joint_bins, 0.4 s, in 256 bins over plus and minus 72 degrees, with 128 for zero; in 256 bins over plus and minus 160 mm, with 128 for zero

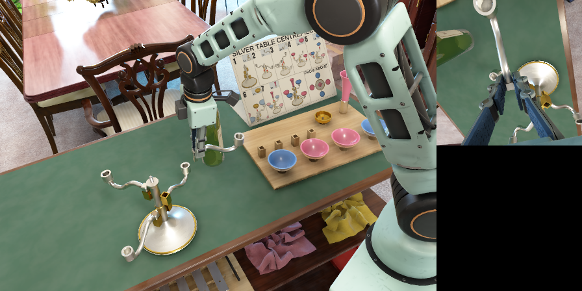R joints -30 22 -28 104 12 45 114, 544 64 236, 20 0 -98, -88 44 -18, 16. Torso joints 429. Base. Camera -11 477 819, 57 -50 -65, -72 -69 -10

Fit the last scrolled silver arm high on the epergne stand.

110 140 121 108 134 151 192 0 128 128 128 128
